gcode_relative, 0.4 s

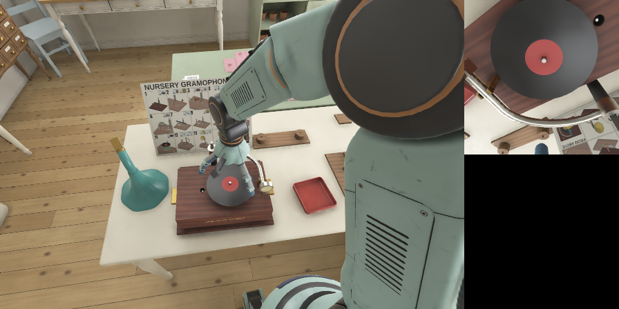R 388 150 198, 0 -1 -100, 90 44 0, 142, tips 0 -93 139, 80 46 140, -80 46 140. Base. Head -8 54. Camera 42 200 759, 58 -8 -81, -14 -99 0

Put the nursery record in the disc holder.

G91 G1 X-4.6 Y4.4 Z-24.7 A0.2 B0.2 C1.5 S142.1
